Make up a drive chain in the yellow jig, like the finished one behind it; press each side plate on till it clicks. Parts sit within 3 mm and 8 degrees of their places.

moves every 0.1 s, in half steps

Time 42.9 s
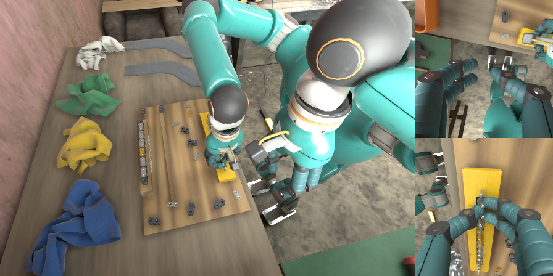C552 R510627328501600509406504467000t500492645i512507647m488507646e495556395 L530582294500600500463500593016t500517645i512484647m488484647e587549252

R504502504483500513500t500503499i500497499m500498500
R504502506483500513500t500501500i500499500m500499500
R502502504486500511500t500499500i500501500m500501500
R502502502492500506500t500498500i500502500m500502500
Rt500497500i500504500m500504500
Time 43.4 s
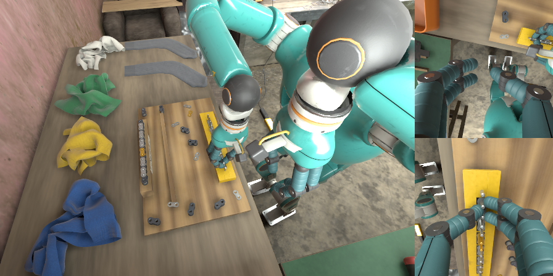C552 R511627328491600496406490468000t500491645i512508647m488507647e495551400 L530582294500600500463500593016t500517645i512484647m488484647e587549252

R500500500t500496500i500505500m500505500
Rt500494500i500506500m500506500
hold
hold
R500482500
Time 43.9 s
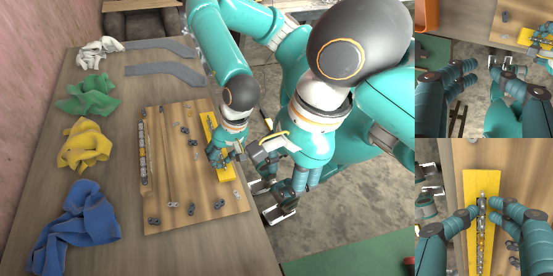C552 R511627328491600496406490468012t500485645i512514647m488514647e495551400 L530582294500600500463500593016t500517645i512484647m488484647e587549252

R500466502500498500500
R492466508500486500500
R481478519500472498500
R463490534502450496500
R450498544504428496500t500496500i500504500m500504500e473520559
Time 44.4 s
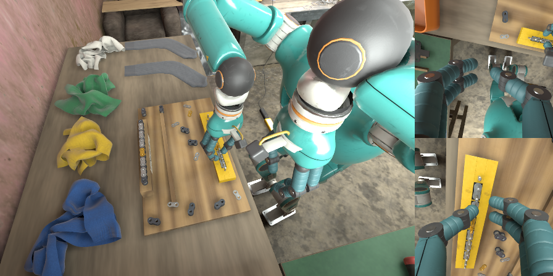C552 R508621331492600495412491454013t500484645i512515647m488514647e492551407 L530582294500600500463500593016t500517645i512484647m488484647e587549252

R442500551504416496500e473524563
R442500553504414498500m500504500e475528563
R444504550504416498500e478530555
R450510546506422498500e484528543
R461518532504442500500e489522528
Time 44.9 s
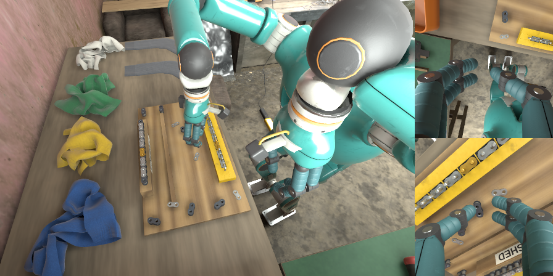C552 R493621345499600495468495405021t500481645i512518647m488518647e486558423 L530582294500600500463500593016t500517645i512484647m488484647e587549252

R477526519502464500500
R490518508502484500500
hold
R500500500
hold
R500502500
